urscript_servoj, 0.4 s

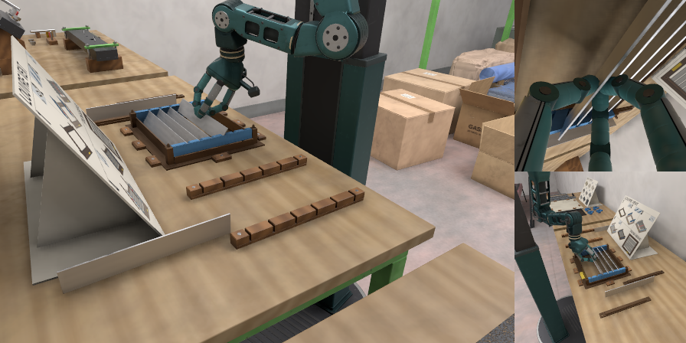R joints 75 -26 128 -9 -99 -56, 176 -190 55, 50 -29 -82, 80 -22 56, 0, tips 0 -10 152, 5 3 151, -5 3 151. Torso joints 812. Base. Camera 794 558 399, -66 -59 -47, -67 74 1
servoj([1.3051, -0.4562, 2.2331, -0.1503, -1.7335, -0.9759])
rq_move(255)
set_thumb([0.000, -0.010, 0.152])
set_index([0.005, 0.003, 0.151])
set_middle([-0.005, 0.003, 0.151])
set_torso([0.812])
set_base([0.000, 0.000, 0.0000])

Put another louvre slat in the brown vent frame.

servoj([1.2417, -0.4399, 2.1611, -0.1507, -1.6871, -0.9047])
rq_move(202)
set_thumb([0.000, 0.016, 0.134])
set_index([-0.024, -0.014, 0.124])
set_middle([0.024, -0.014, 0.124])
set_base([0.000, 0.000, -0.0002])
